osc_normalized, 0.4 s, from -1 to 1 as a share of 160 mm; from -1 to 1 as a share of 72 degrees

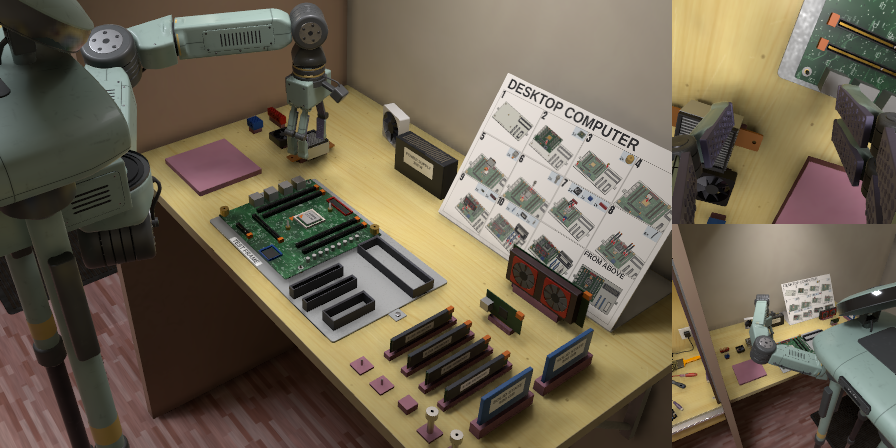R 706 166 949, -1 0 -100, -94 -35 0, 72. Base. Camera -71 -976 1761, 48 65 -60, 80 -59 0

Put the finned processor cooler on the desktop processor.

[0.193, 0.270, 0.047, -0.001, -0.002, 0.519, -0.20, 0.000, 0.000, 0.000]
